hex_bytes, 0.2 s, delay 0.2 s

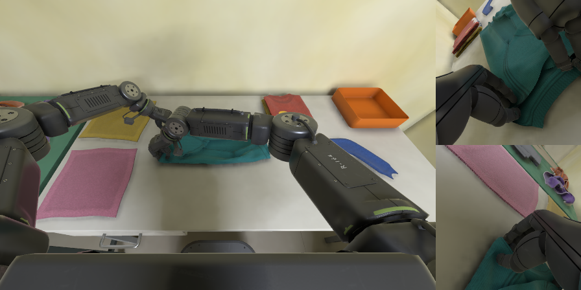R -202 516 315, 0 100 0, -100 0 0, 9, tips 12 27 104, 18 48 106, 3 50 106, -10 47 102, -23 48 92. L -203 516 440, 0 100 0, -100 0 -4, 8, tips 13 -28 104, 18 -48 105, 3 -49 105, -10 -47 103, -23 -52 92. Base. Head 0 54. Camera 1311, 0 81 58, 100 0 0

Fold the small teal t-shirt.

800800800800800800FFF80181C8038017F18007FF7DC8097FF7D08017FF7E9801800800800800800800FFF8007E78017FE82280280081D80B7FF8227F57FF8257FD800800800800800
